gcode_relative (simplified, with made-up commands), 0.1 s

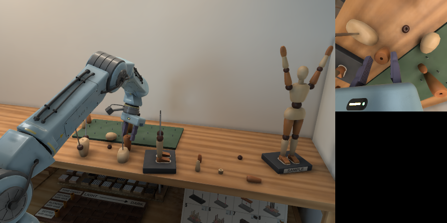R 665 -26 65, -30 17 -94, 50 87 0, 44. Camera -297 -430 541, 91 22 -34, 24 -97 2

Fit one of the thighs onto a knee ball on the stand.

G91 G1 X-1.8 Y-0.3 Z-4.3
